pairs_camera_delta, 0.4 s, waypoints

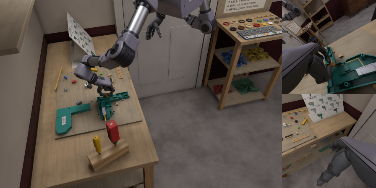R 90 -407 1606, 6 99 14, -75 -5 66, 96, tips 15 -12 123, 26 105 124, 5 106 125, -16 106 122, -40 102 103. L -203 8 1352, 6 76 65, -92 30 -27, 0, tips 15 -35 108, 22 -56 110, 5 -45 64, -12 -42 57, -28 -40 52. Base. Camera 1846, -4 -73 -68

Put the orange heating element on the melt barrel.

R: position x=+0 y=+0 z=+0 rotation rx=+0.1 ry=+0.0 rz=+0.0 | L: position x=-10 y=+76 z=-59 rotation rx=-1.5 ry=+0.2 rz=-0.3 grip=+1 thumb thumb_x=+2 thumb_y=-3 thumb_z=-1 index index_x=+0 index_y=+3 index_z=-2 middle middle_x=+0 middle_y=+1 middle_z=+1 ring ring_x=+0 ring_y=+1 ring_z=+1 little little_x=+0 little_y=+1 little_z=+1 | base forward=+0 left=+0 turn_left=+0.0
